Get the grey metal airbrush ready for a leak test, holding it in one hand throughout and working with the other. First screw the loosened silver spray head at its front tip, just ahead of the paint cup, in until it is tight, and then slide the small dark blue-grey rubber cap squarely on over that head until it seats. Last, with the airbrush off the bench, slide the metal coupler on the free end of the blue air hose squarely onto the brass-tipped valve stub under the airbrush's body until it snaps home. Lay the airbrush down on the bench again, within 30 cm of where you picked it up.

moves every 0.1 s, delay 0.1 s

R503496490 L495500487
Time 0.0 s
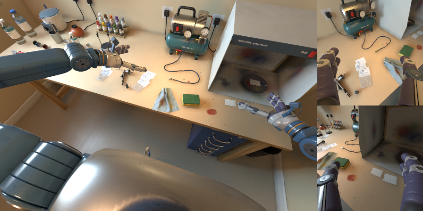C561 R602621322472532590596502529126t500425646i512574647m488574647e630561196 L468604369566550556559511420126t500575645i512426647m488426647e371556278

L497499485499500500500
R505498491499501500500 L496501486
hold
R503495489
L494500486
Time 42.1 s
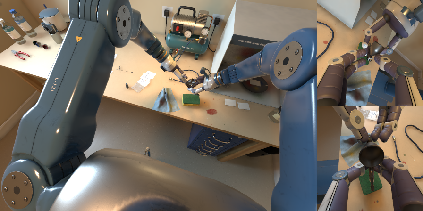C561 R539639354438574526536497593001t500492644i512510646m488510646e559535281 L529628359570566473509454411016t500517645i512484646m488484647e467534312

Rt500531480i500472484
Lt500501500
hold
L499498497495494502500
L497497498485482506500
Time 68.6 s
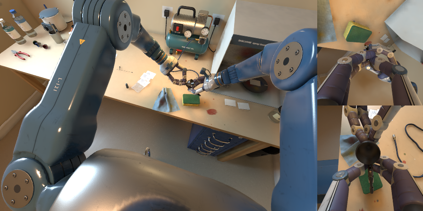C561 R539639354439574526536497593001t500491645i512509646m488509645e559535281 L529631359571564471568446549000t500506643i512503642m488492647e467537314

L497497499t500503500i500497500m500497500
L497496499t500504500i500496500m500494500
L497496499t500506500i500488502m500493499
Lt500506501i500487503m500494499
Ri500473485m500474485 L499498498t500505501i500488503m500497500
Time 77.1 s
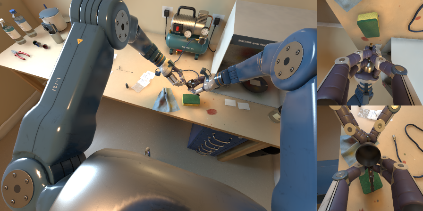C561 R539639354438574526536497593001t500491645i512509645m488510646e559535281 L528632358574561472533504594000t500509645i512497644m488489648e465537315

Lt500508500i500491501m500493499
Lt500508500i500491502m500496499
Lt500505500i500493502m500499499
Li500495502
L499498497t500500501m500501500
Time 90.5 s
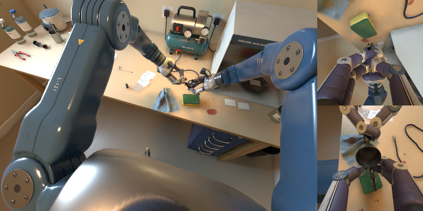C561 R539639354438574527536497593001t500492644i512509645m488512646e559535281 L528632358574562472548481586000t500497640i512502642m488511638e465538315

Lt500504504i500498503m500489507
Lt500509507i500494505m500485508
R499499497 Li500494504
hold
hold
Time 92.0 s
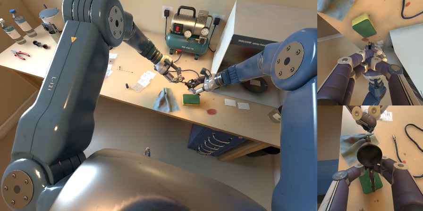C561 R539639353438574527536497593001t500492644i512510646m488511646e559535281 L524629359574561472548481586000t500498642i512500645m488507642e462536315

Lt500507503i500496502m500489505
hold
Lt500508503
Li500496502m500489505
Li500495502
Lt500508503m500488505
Lt500509503
Li500494502
hold
L499498498498496501500t500509503m500487506
L501498495493488505500t500513503i500489503m500483506
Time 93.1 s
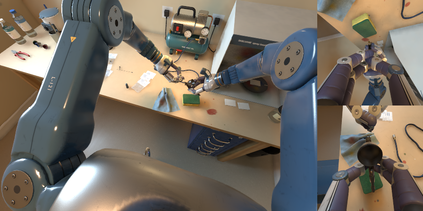C561 R539639353438574526536497593001t500492644i512510646m488511646e559535281 L524629359574561472547481586000t500498641i512500645m488507641e462535315

L502497494487483508500t500519503i500483503m500477506
Rt500530480 L501498494483481508500t500521504i500481504m500474507
L499498496484484506500i500481504m500474507
L499499498491492502500t500517504i500491501m500477507
L499499499497498500500t500506501i500498500m500491502
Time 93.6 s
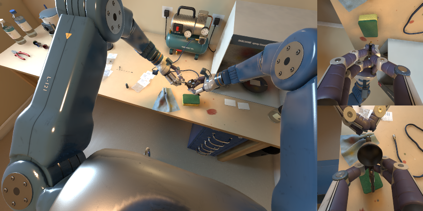C561 R539639354438574526536497593001t500492644i512510646m488511646e559535281 L525628358574564478523507597009t500514644i512484648m488490646e463532313

hold
Li500501500m500500499
Lt500499500m500501499
Li500501499
Lt500498501
Li500501500m500501500
Li500501500
hold
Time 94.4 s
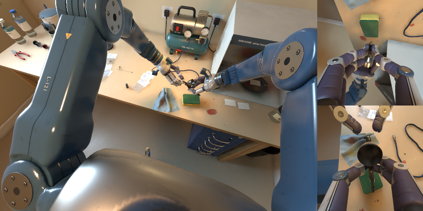C561 R539639353438574526536497593001t500492644i512510646m488511646e559535281 L525628358574564477521510597017t500518646i512483647m488483647e463532313

hold
L502501497499499500500m500501500
L505504496497498501500i500501500
L507505495495497501500
L507505495495496501500
L504503496497497501500
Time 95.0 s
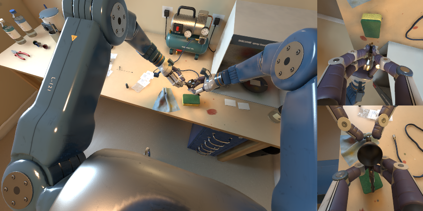C561 R539639353438574526536497593001t500492644i512510646m488511646e559535281 L527631357574563476518516597017t500518646i512484647m488484647e465533313

L501500497498499500500
hold
L499499498
hold
hold
Lt500495500i500506500m500505500
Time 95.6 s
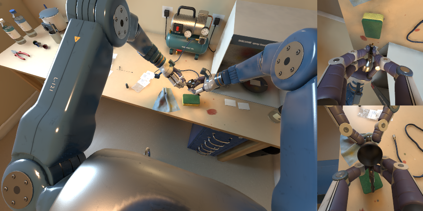C561 R539639353438574526536497593001t500492644i512510646m488511646e559535281 L528631357574563476516518597016t500518646i512484647m488484647e466535313

hold
Lt500495500i500506500m500505500
Lt500495500i500506500m500506500
Lt500495500i500506500m500505500
Lt500497500i500506500m500506500
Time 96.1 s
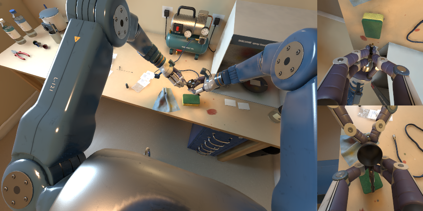C561 R539639353438574526536497593001t500492644i512510646m488511646e559535281 L528631357574563476516518597004t500512646i512491647m488490647e466535313

Lt500496498i500503498m500503498
Lt500492496i500505497m500507496
Lt500487494i500507496m500510495
Lt500488494i500506497m500511495
Li500505498m500512495
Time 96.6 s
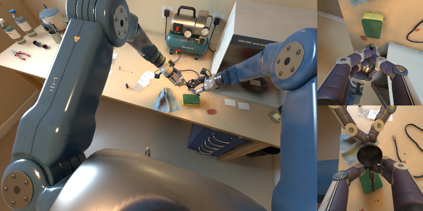C561 R539639353438574526536497593001t500492645i512510646m488511646e559535281 L528631357574563476516518597000t500508645i512499644m488491647e466535313

hold
Li500504498
Rt500530481m500470482 Lt500490496m500513495
hold
Lt500494497i500502499m500508497
L499498498t500498499i500501500m500502499
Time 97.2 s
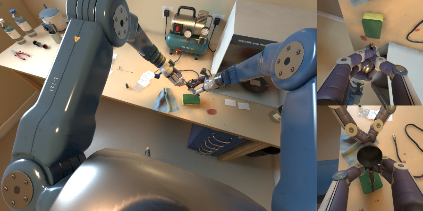C561 R539639353438574527536497593001t500492645i512510646m488510646e559535281 L528631357574563476516518597000t500508645i512499644m488491647e465535313

L498497499t500501500i500498500m500498500
L497496499t500503500i500496500m500496500
L494494499t500506499i500490500m500494499
L490491500t500518500i500480502m500484499
L487488502i500481502m500487500
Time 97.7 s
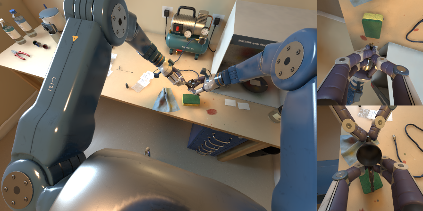C561 R539639353438574526536497593001t500492645i512510646m488510646e559535281 L526630357574563476516518597006t500513645i512493644m488486647e463533313

L484485504t500511501i500485502m500491500
L484486503t500503500
L490491501
hold
hold
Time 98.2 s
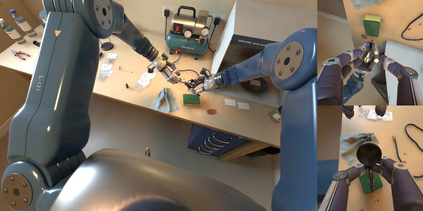C561 R539639353438574526536497593001t500492645i512510646m488510645e560535281 L520624360574563476516518597034t500526645i512476646m488475647e458530313

L500499498
Lt500504501i500495501m500496501
Lt500518505i500482504m500483504
Lt500535504i500465503m500468503
Lt500540500i500462500m500463500
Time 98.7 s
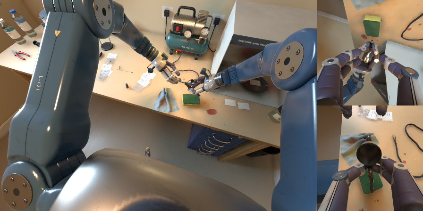C561 R539639353438574526536497593001t500492645i512510646m488510645e559535281 L520624360574563476516518597053t500536649i512465649m488466649e458530313

Li500467496m500466496
Lt500519495
hold
hold
R498498497499502501500 L484492502502501499500t500499500i500502500m500502500
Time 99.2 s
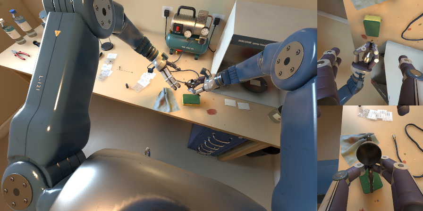C561 R539639353438574526536497593001t500492645i512510646m488510645e559535281 L520624360574563476516518597126t500574646i512427647m488427647e458530313

R497498497497504502500 L471486506504502497500t500487500i500512500m500512500
R496498497496504503500 L474489505509504492500m500512500
R496498497496504503500 L483496503515507487500t500489499i500510499m500511499
R497498497496504503500 L488501501518507486500t500493499i500510499m500511499
R498498498496505503500t500531480m500472483 L488502501519506486500t500495500i500511500m500512500
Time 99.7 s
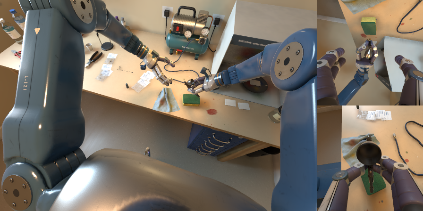C561 R539639353437573526543505590001t500492645i512510646m488510645e560535281 L510621363581555480526498597104t500561646i512440647m488440647e445530314

R498498497497505502500 L486502501520505487500t500495500i500512500m500513500
R496498497497504502500 L484503501521505487500t500494500i500513498m500513497
R496498497496504503500 L484503501522503488500t500493500i500512494m500512492
R497498497496505503500 L484503502522502489500t500492500i500513488m500514485
R498498497496505503500 L483503502523501490500t500491499i500512486m500512487
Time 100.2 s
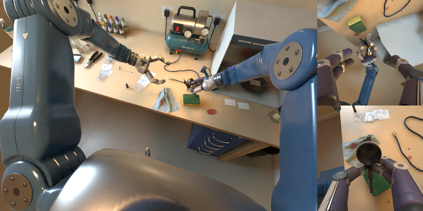C561 R538639353436572526550514585001t500492645i512510646m488510645e559535281 L503622364591540491528455585075t500552646i512459643m488461641e433535316

R497498497496504503500 L482503502524500491500t500491495i500511490m500511492
R497498497496504503500 L482503502524499492500t500490491i500509495m500503497
R497498497496504503500 L482504502524498494500t500490488i500503498m500505499
R497498497496504503500 L482504502524497495500t500488488i500503499
R497498497496505502500 L482504502524497496500t500490492i500502500m500503500
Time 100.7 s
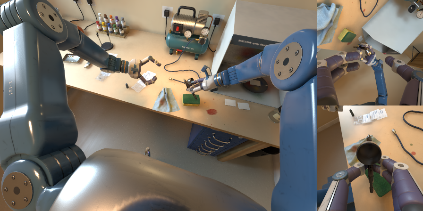C561 R537639353435571526556522580001t500492645i512510646m488510645e560535281 L495624366596527506519422559048t500538637i512473631m488472631e424539316

R497498497496505502500 L481504502524496498500t500492496
R497498497497504503500 L480504502524494499500t500504504i500501500m500501500
R497498497497504503500 L480504501524494500500t500503503i500504499m500503499
R497498497496504503500 L480505501524494501500t500497499i500501500m500500501
R497498497496504503500 L480505502524493502500i500499500m500499500
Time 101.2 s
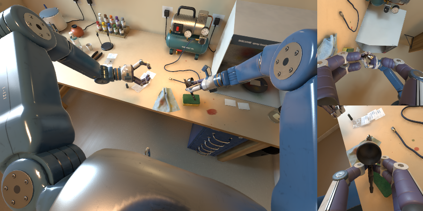C561 R536638352434570526562532572001t500492645i512510646m488510645e559535281 L484627369596515525512402515038t500532633i512476630m488476630e412546315

R497498497496505503500 L479505501524492504500i500498500
R497498497496505503500 L479505500523491506500i500499500
R497498497496504502500 L479505500522491506500
R497498497496504502500 L479505500522491508500
R497498497496504503500 L478506500521490510500
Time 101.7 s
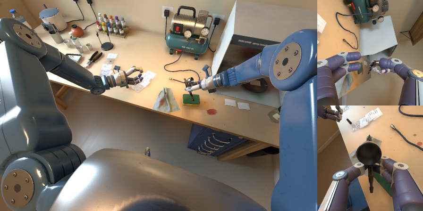C561 R535638352433569526566540563001t500492645i512510646m488510645e559535281 L474630371589508545521406474034t500526629i512475630m488475630e404551312

R497498497496504503500 L478506500520490511500
R497498497496504503500 L478506499520490512500
R497498497496504503500 L478506499519490513500
R497498497496504503500 L477506499518490514500
R497498497496504503500 L477507498517490515500
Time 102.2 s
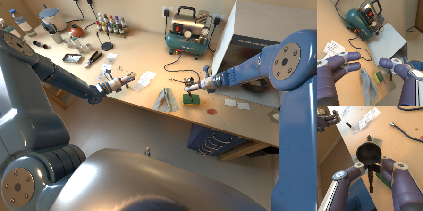C561 R535638352431568526568548555001t500492645i512510646m488510645e559535281 L464634372579506561544425450034t500526629i512475630m488475630e398555309

R497498497496504502500 L477507497516490516500
R497498497495505502500 L477506497515490518500
R497498497495504503500 L477506496514490518500
R497498497496504503500 L478507496513490519500
R498498498496504503500 L479508495512490520500
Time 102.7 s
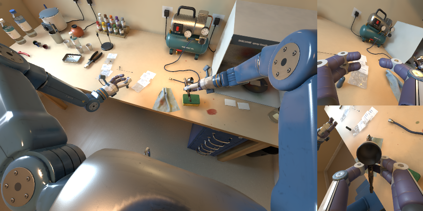C561 R534638352430567526570556544001t500492645i512510646m488510645e559536281 L451639372562507578575464444034t500526629i512475630m488475630e390559304

R497498498496504503500 L482507495511491521500
R497498497496504503500 L484508496509492520500
R497498496496504503500m500473484 L485516496506495514500
R497498497496504503500 L487523497503497507500
R497498498496504502500 L493522498500499503500
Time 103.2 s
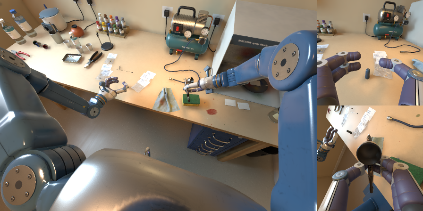C561 R533637351429565526570563533001t500492645i512510646m488510645e559536282 L442647371548511587588499452034t500526629i512475630m488475630e394563308

R498498498496504502500 L498517498
R498498497 L499508498
R498498497499501501500
hold
hold
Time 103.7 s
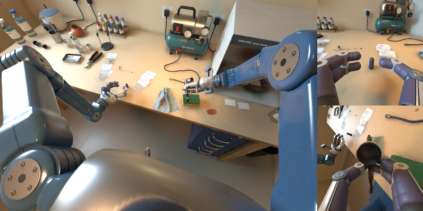C561 R532637351429565526570566526001t500492645i512510646m488510645e559536281 L442654371548512587588500452034t500526629i512475630m488475630e400566312

hold
hold
L497498499
L496498499
hold
hold
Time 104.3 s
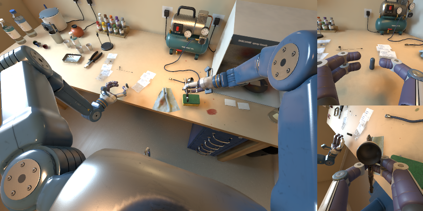C561 R532637351429565526570566526001t500492645i512510646m488510645e559536281 L441654371547512587588500452034t500526629i512475630m488475630e399566311

hold
L502508501t500499500m500501500
L507517505t500497499i500503499m500503499
L511518509t500499500i500501500m500501500
L511514512t500497499i500503499m500503499
L508509512t500498501i500503501m500503501
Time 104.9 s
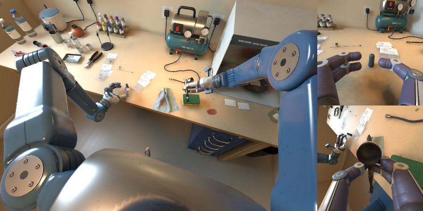C561 R532637351429565526570566526001t500492645i512510646m488510645e559536281 L444660374548512587588500452031t500524629i512476630m488476630e410571317

L506504510t500499500i500502500m500502500
L503501505t500499501i500501501m500502501
Lt500498499i500502499m500502499
Lt500501500i500500501m500500501
Lt500500501m500500501
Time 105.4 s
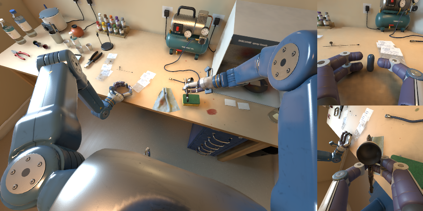C561 R532637351429565526570566526001t500492645i512510646m488510645e559536281 L447663379547512587588500452026t500522629i512479630m488479631e417574320

Lt500496500i500504500m500505500
Lt500495500i500505500
Li500505500m500506500
Lt500497500i500505500m500505500
Lt500497500i500505500m500505500
Li500505500m500505500
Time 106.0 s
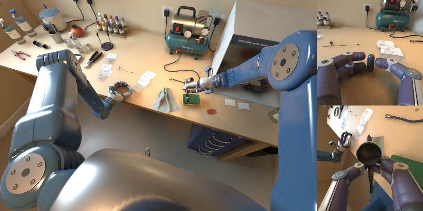C561 R532637351429565526570566526001t500492645i512510646m488510645e559536281 L447663379547512587588500452016t500518629i512484631m488485631e417574320

Lt500497500i500505500m500505500
Lt500501500i500505500m500501500
Lt500498499i500502499m500502499
Lt500493495i500505496m500506496
Lt500487492i500508494m500510494
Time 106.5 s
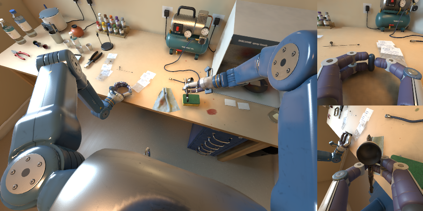C561 R532637351429565526570566526001t500492645i512510646m488510645e559536281 L447663379547512587588500452010t500517630i512489631m488489631e417574320

Lt500487492i500509494m500511494
Lt500488493i500510494m500511494
Li500510495
Lt500489494
Rt500532479i500473485m500474485 Lm500511495
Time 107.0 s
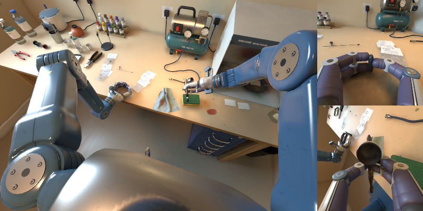C561 R532637351429565526570566526001t500492645i512510646m488510645e559536281 L447663379547512587588500452004t500512628i512491629m488491630e417574320

hold
L499494498
L502472499
L507452499499501499500
L520456500495508492500
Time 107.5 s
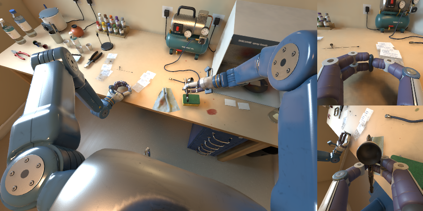C561 R532637351428565526570567526001t500492645i512510646m488510645e559536281 L449655379547512587588500452004t500512628i512491629m488492630e410564317

L533469501490515484500
L542480502486519483500
L549483502483520484500
L551484500480519487500
L552483497478519490500
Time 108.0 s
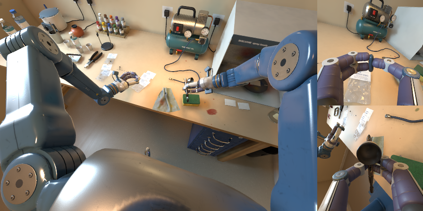C561 R532637351429565526570566526001t500492645i512510646m488510645e559536281 L468642380571514569569469435004t500512628i512491629m488492630e413555317

L551483496477518494500
L553483496475516497500
L554484495473513502500t500489494i500509496m500511493
L554484493472511506500
L556483493473507510500
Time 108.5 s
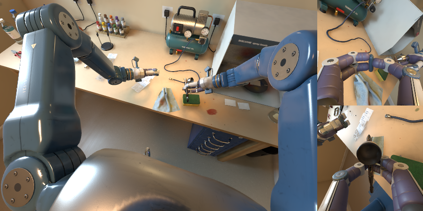C561 R532637351429565526570566526001t500492645i512510646m488510645e559536281 L502633377590533530544430444004t500512628i512491630m488492630e439540319

L555484493475503513500
L551489491480500513500
L546497490486498511500
L533505490492498506500
L519509491
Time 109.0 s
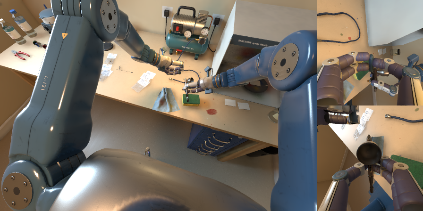C561 R532637351429565526570566526001t500492645i512510646m488510645e559536281 L529629374580559510559425470003t500512628i512492630m488492630e465533312

L507507494
hold
Li500510494
hold
hold
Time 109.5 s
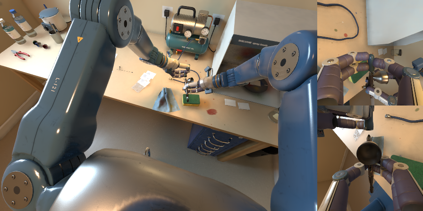C561 R532637351429565526570566526001t500492645i512510646m488510645e559536281 L533632372580559509559425471005t500513629i512490631m488491631e468534312

hold
L500499498
hold
L500499497
Li500512492
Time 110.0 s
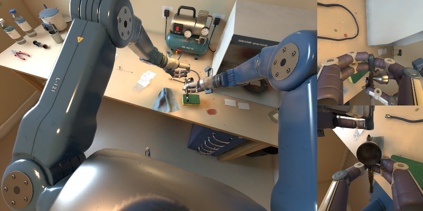C561 R532637351429565526570566526001t500492645i512510646m488510645e559536281 L533632372580559509559425471006t500514629i512490631m488491631e468534312

L500499497
hold
L500499496501499500500
L499500493502498500500
L499500490502498500500
L499501489
L500501490
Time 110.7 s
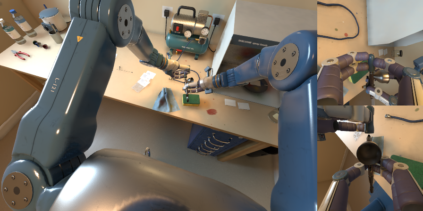C561 R532637351429565526570566526001t500492645i512510646m488510645e559536281 L533632370580559513560426471006t500514629i512490631m488491631e469532311

L500501491
L500501491
L500501491
L500501492
L500500494
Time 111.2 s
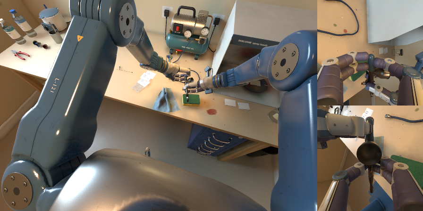C561 R532637351429565526570566526001t500492645i512510646m488510645e559536281 L533634367580559513560426471006t500514629i512490631m488491631e470532310

hold
hold
L499501494
L499502492
L499502492
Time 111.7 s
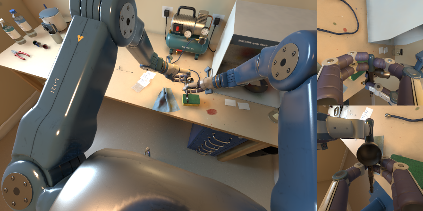C561 R532637351428565526570567526001t500492645i512510646m488510645e559536281 L533634366580559513560426471007t500514629i512490631m488491631e470531310

hold
hold
L499503492499501500500
L499504490
L499504490
